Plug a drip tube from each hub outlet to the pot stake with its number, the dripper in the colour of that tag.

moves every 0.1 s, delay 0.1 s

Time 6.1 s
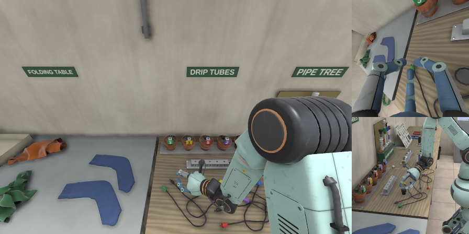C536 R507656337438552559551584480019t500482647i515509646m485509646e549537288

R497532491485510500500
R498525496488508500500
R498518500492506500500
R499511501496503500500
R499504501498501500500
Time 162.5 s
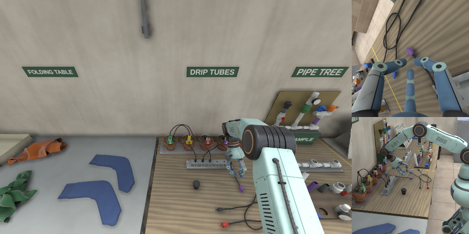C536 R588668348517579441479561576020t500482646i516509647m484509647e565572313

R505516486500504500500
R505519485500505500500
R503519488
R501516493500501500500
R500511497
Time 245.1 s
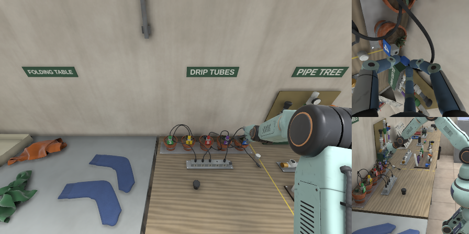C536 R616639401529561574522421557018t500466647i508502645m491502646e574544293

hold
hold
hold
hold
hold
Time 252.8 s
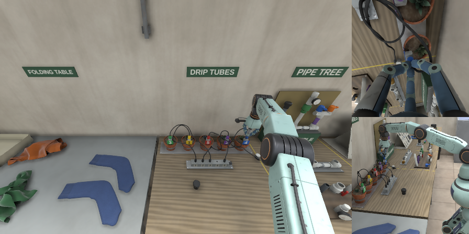C536 R617644401509599511560486578000t500496647i509505647m492506647e582581313

Rm507495496
hold
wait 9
R499502499
R498503498
R498504498
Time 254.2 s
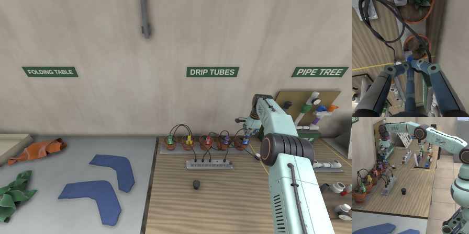C536 R617644401509599511560486578000t500497646i508504646m492505647e582580312

R499506499
R499508500
R499509500
R498510499
R499511497
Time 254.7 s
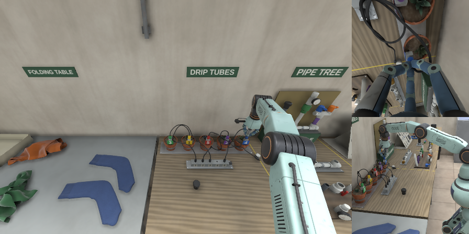C536 R617644401509599512560485578000t500497646i508505646m491505647e582578312

R500511497
R501512498
R501509500m508495496
R501510500
R501511500
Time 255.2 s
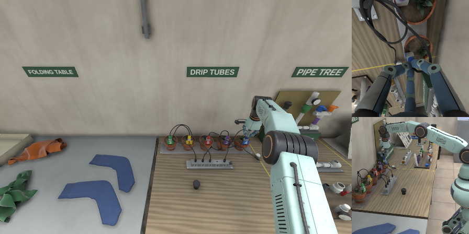C536 R617645401509599512560485578000t500497646i509505647m491505647e582578312

R500512501
R500513500
hold
hold
R500512500i492496496
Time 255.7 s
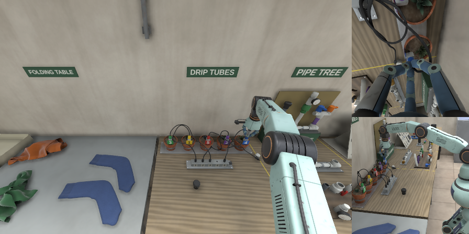C536 R617645401510599512560485578000t500497646i509505647m491505647e582578313

R500511500t500500498i496498497m504497497
R500510500t500491500i502502499m498501499
R500508500t500486500i506504500m494503500
R500505500t500487501i507505501m493504501
R500501500i506504501m494503501
R500497500
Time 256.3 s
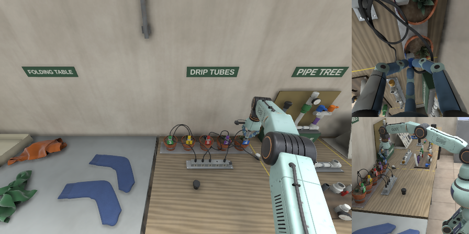C536 R617647401509599511560486578016t500484646i513507646m486508646e582579312

R499495500i504504501m499500500
R500490500500499500500m501500500
R500485500500496500500i504504502
R503485498499490498500
R505488495498485497500
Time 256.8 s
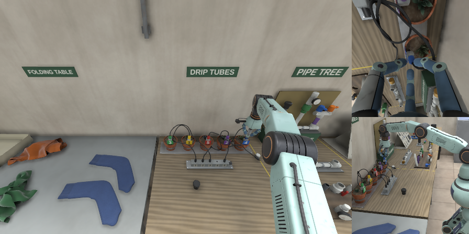C536 R617642400509599511557486581020t500482646i516509646m484509647e582577311

R507493492497482497500i502503501
R509496491496482497500i500502500
R511498490496482497500i498501499
R511500489496482498500i497500499
R510501489495483498500i496499499
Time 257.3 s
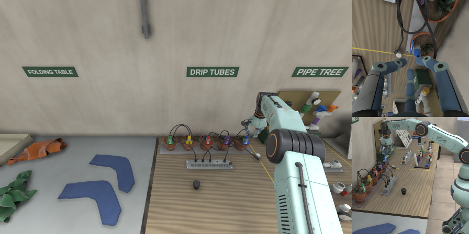C536 R622639395511599508526489596023t500482646i519511648m484509647e583573309

R510503490495482498500i497498499
R510504490495482498500
R510505490496482498500
R509506492496482499500i500499500
R509508492495483499500
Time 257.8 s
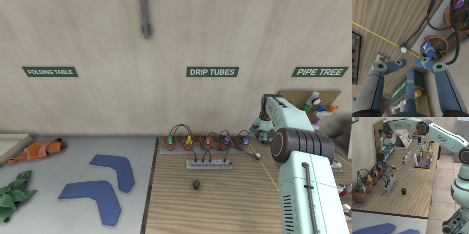C536 R627641390513599504495496600020t500482646i516510646m484509647e585572308

R509510493495483499500
R508510494495482499500
R507511495496482499500
R506511495496482499500
R505512495495482500500
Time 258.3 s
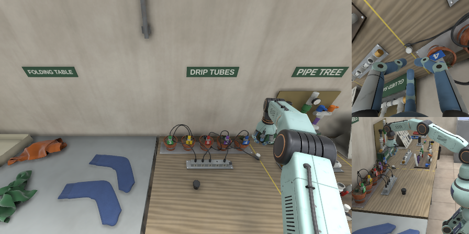C536 R631646387514599500463505593020t500482646i516509647m484509647e587574308

R505513496495482500500
R504513497496482500500
R503513498496482500500
R502513498496482500500
R502513499496482500500
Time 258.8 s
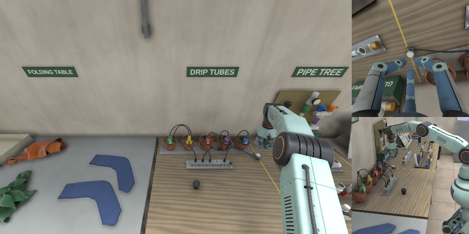C536 R634653385514599497433512574020t500482646i516509647m484509647e588577309

R502513499496482500500
R501513499496483500500
R500513499496482500500
R500514500496483500500
R500517500497490501500
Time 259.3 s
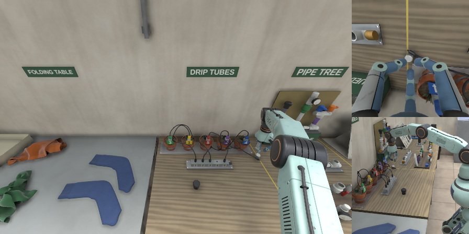C536 R635660384516598494411517543020t500482646i516509647m484509647e589582311

R500517500
R500512499500500500500
R499506499
hold
hold
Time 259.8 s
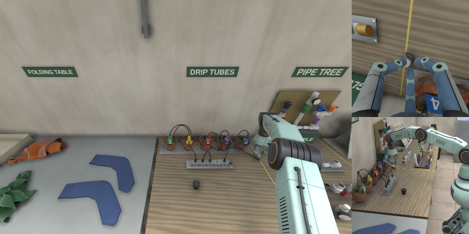C536 R634667384516598493409517538020t500482646i516509647m484509647e589585311

hold
R499505500500501498500
R498511501499502496500
R496517501498503495500
R496521501498504495500
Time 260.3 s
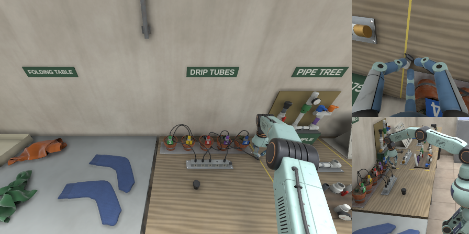C536 R634671384520597491411522540020t500482646i516509647m484509647e587587313

R497519501498503496500
R499515501
R500511500
R501506500
R500503500
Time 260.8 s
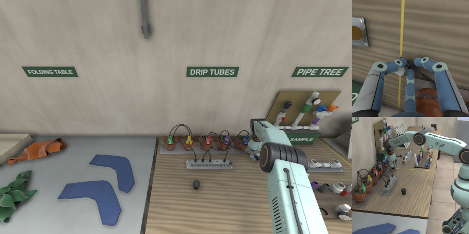C536 R633678384523597489413526542020t500482646i516509647m484509647e586593314

hold
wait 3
R500501500
hold
R500501500
hold
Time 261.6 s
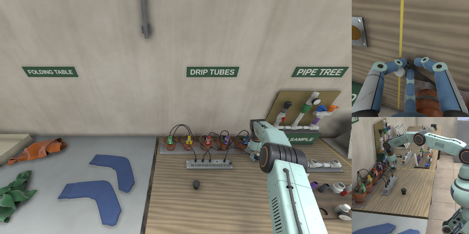C536 R633679384523597489413526542020t500482646i516509647m484509647e586593314

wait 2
Rt500485500i490494497m510494497
hold
Rt500487500i490494497m510494497
Ri493496498m507496498
hold
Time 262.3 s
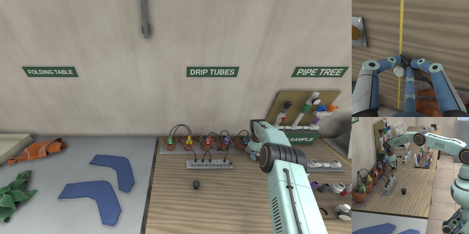C536 R633679384523597489413526542019t500466647i509503645m491503645e586593314

hold
hold
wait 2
R496495492
R490489483501501500500
R487484477505506500500
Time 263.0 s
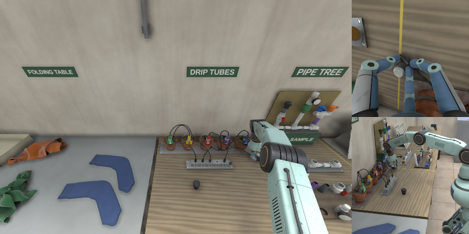C536 R632678382523597489413526542019t500466647i508503645m491502646e585584312

R485484474508511501500
R484484474511514501500
R483485475512514501500
R481486477512513502500
R479488480512513503500
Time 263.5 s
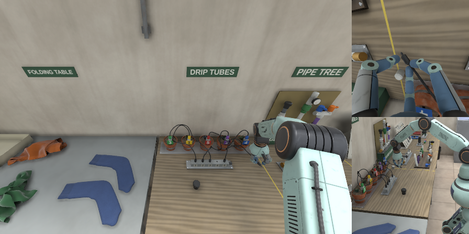C536 R624670370522598501423517561019t500466647i508503645m491502646e581561304

R478489483512512503500
R476489485513512503500
R476490486513512503500
R476490487513511503500
R475491489513511504500
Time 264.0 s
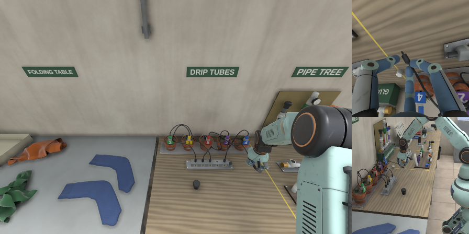C536 R611663361520596522441494580019t500466647i509502645m491502646e573541290

R474491489514511505500
R473492490514510505500
R473492491514510506500
R472494493514510507500
R471495495514509507500
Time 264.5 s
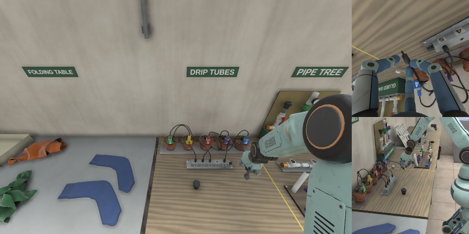C536 R597658357518589543459467585019t500466647i508502645m491502646e567532281

R470496497513508508500
R469498500513508509500
R470501504514508510500
R472504508514507510500
R475507512513507510500
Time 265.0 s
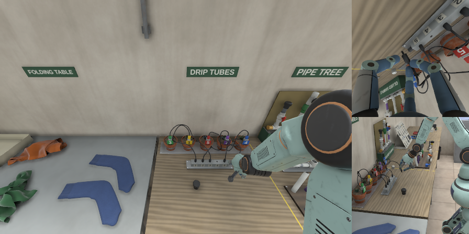C536 R582657357514579560478443579019t500466647i508502645m491502646e563531279

R477509515513507511500
R479510516512506511500
R480510516512506511500
R484509514509504508500
R488506510504502504500
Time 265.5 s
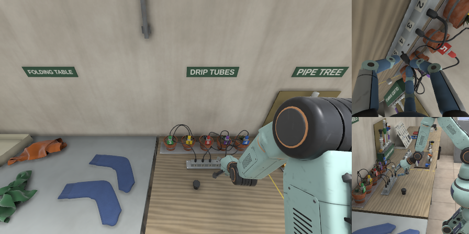C536 R570661365508565576501424565019t500466647i508502645m491502646e560538289

R493503505502501502500
R498501502
hold
hold
R500500500
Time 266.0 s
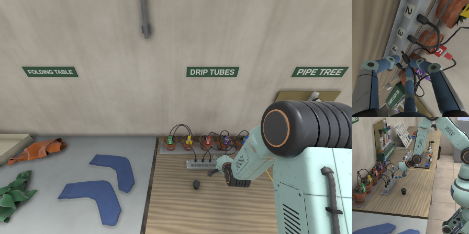C536 R566663368507561579506421561019t500466647i508502645m491502646e558541293

hold
hold
R504499500496501500500
R508498501492502501500
R508498501492502501500
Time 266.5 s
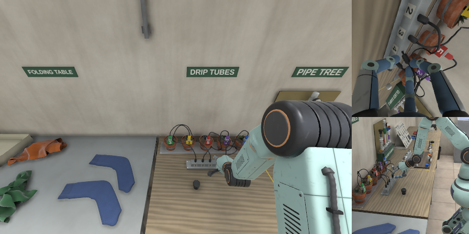C536 R567663368508565576506424564019t500466647i508502645m491502646e559540291

R505499500494501500500
R502500501
hold
hold
hold
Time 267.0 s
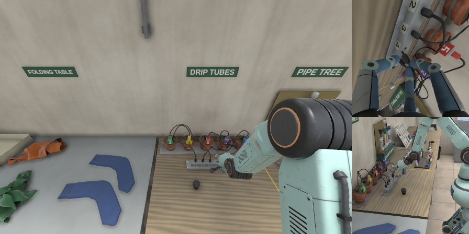C536 R569663368508570571508428569019t500466647i508502645m491502646e559539290

hold
hold
R500501505
R500502511
R500503512
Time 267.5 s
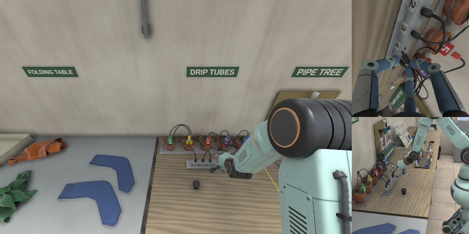C536 R569663370508570571508428569019t500466647i508502645m491502646e559540291

R500504509
R499505505
R499505502
R499504501
R498503500
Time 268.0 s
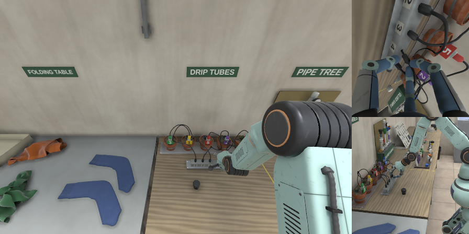C536 R569665373508570571508428569019t500466647i509502645m491502646e559542293

R497503500
R496502500
R495502500
R495502500
R497502500
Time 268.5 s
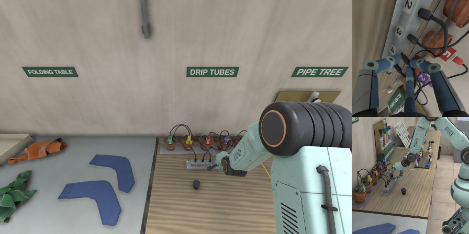C536 R567666373508569571508428569019t500466647i508503645m491503646e558543294

hold
hold
R499502501492500501500
R499502501485499502500
R498501501482499503500
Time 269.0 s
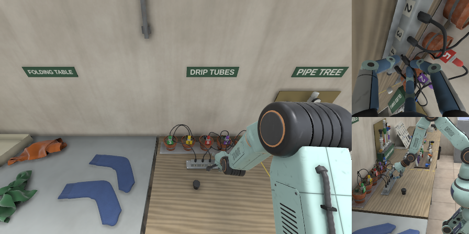C536 R567666374508572569508431572019t500466647i508504645m491504646e558542294

R499501501481499502500
R500501501481500502500
R499501501481500502500
R499501501481501502500
R500502501482502502500
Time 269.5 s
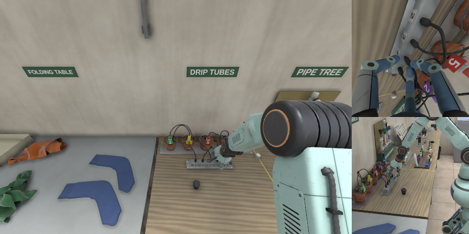C536 R566666374504592539510461592019t500466647i508504645m492504646e558542294

R500502502482503502500
R500502502483503502500m508497496
R500503501489502501500m507497496
Rm511496494
Ri492498497m516495492
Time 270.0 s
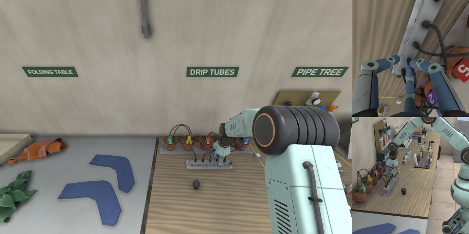C536 R566666374502599514514485598018t500466647i508502645m492503645e558548298

R500503499i487498494m520495489
Ri482497492m521496488
Ri478498490m523496486
Rt500505500i500504501m500503501
Ri502504501m499503501
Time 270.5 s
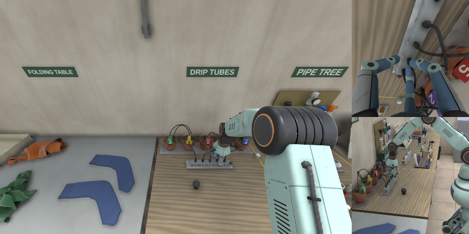C536 R566666374502599514514485598017t500466647i508502645m493502645e558548299

R501504500t500505500i502504501
Rt500505500
Rt500505500m499501501
Rt500505500i500501500
Rt500505500
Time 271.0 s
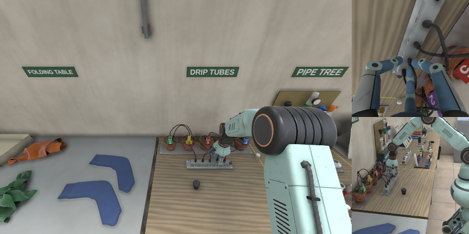C536 R566666374502599514514486598016t500474646i511506646m492505646e558548299

Rt500505500
Rt500505500
Rt500505500
Rt500505500
Rt500505500
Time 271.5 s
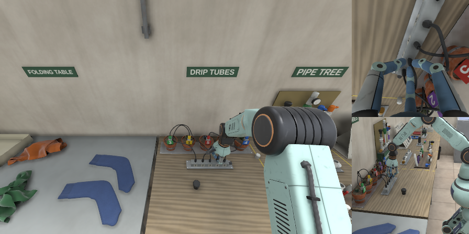C536 R566666374502599514514486598011t500483647i511506646m491505646e558548299

Rt500505500
Rt500505500
Rt500505500
Rt500505500
Rt500501500
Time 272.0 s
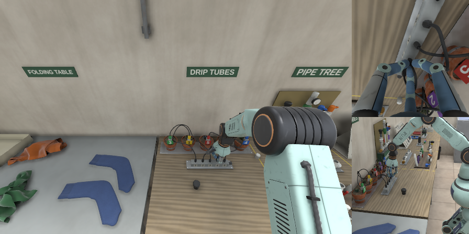C536 R566666374502599514514486598006t500490647i511507646m491505647e558548299

Rt500505497i494496497m507496496
Rt500506497i492495497m508495496
hold
R501501500
hold
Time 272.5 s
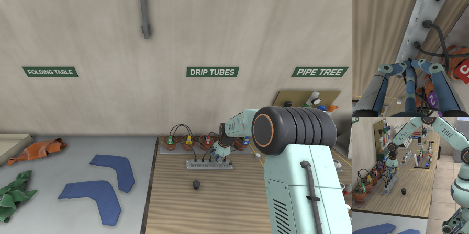C536 R566666374502599514514486598003t500492646i510506646m492505646e558548299

hold
R501502500
hold
R501502500
R501502501
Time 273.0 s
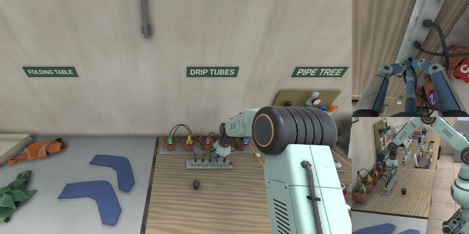C536 R566666374502599514514486598003t500492646i510506646m492505646e559548299

hold
R501502500
hold
hold
hold
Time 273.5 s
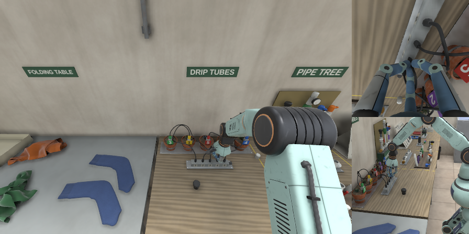C536 R566666374502599514514486598003t500492646i510506646m492505646e559548299

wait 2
R501503499
R502503498
R502504499
R501506500
R500507499
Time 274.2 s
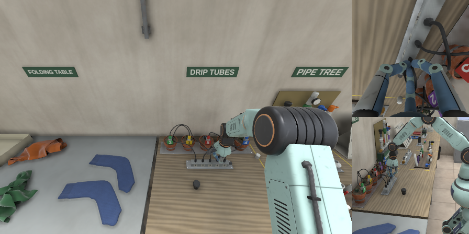C536 R567667374502599514514486598003t500492646i509506646m492505646e559548299

R499508499
R500507498
R500508497
R501509497
R502509498
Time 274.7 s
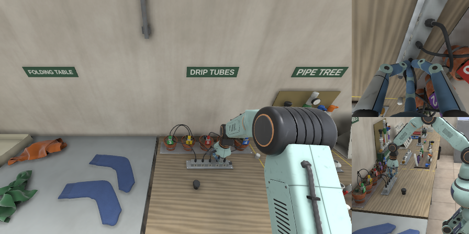C536 R567668373502599515514485598003t500492646i509506646m492505646e559548299

R502510499
R501511500
R501512501
R500512500
R500512499
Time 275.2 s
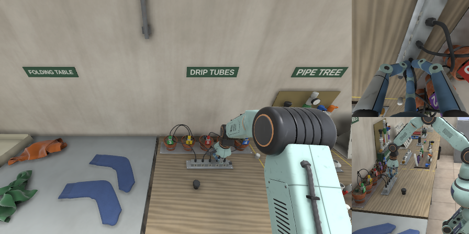C536 R567668374502599515514485598003t500493646i509506646m492505646e559548300

R500513499
hold
R500512499
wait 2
R500509500
R499506501
R500507500
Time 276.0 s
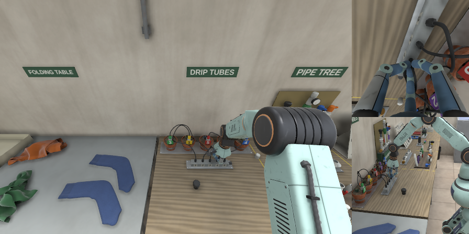C536 R567668373502599515514485598003t500493646i509506646m492505646e559548300

R501509500
R501510500
R500511501
hold
R499512500
